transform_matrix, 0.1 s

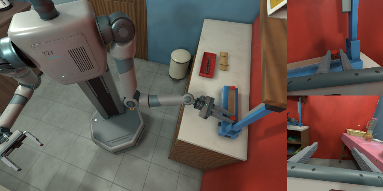R 323 -403 77, 74 67 -7, 67 -74 0, 128. L 491 696 88, 71 69 -10, 70 -72 0, 31. Base. Camera 648 172 841, -53 12 -84, 31 95 -6
right matrix: 0.052 0.672 0.738 0.323 0.048 -0.740 0.671 -0.403 0.997 0.001 -0.071 0.077; gripper: 0.128
left matrix: 0.073 0.698 0.712 0.491 0.070 -0.716 0.695 0.696 0.995 -0.001 -0.101 0.088; gripper: 0.031
base: 0.000 0.000 0.000

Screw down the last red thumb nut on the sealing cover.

right matrix: 0.052 0.672 0.738 0.323 0.049 -0.740 0.671 -0.404 0.997 0.001 -0.071 0.077
left matrix: 0.066 0.695 0.716 0.519 0.066 -0.719 0.692 0.716 0.996 0.002 -0.093 0.089; gripper: 0.030
base: 0.000 0.000 0.001
